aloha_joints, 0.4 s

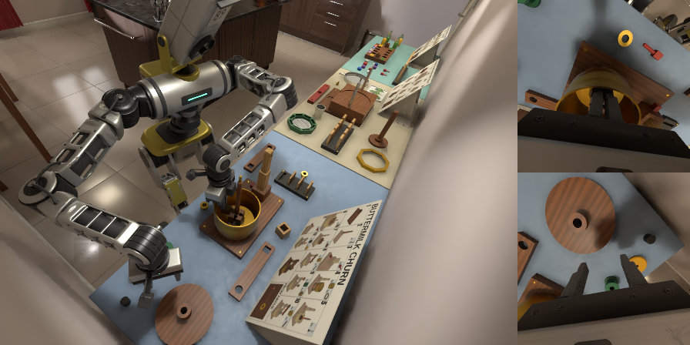R joints 69 60 -64 89 -101 97 51, 473 -365 882, 0 0 -100, -43 -90 0, 58. L joints 105 -9 -108 83 -76 75 -65, 387 -105 892, 7 5 -100, -47 88 1, 5. Torso joints 357. Base. Camera 749 -394 1581, -42 52 -74, 68 72 12
[1.839, -0.148, -1.892, 1.444, -1.324, 1.303, -1.135, 0.05, 1.201, 1.050, -1.118, 1.548, -1.754, 1.691, 0.888, 0.53, 0.357, 0.000, 0.000, 0.000]

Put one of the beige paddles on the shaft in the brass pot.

[1.839, -0.157, -1.922, 1.443, -1.318, 1.272, -1.134, 0.00, 1.202, 1.049, -1.118, 1.548, -1.754, 1.693, 0.888, 0.53, 0.356, 0.000, 0.000, 0.000]
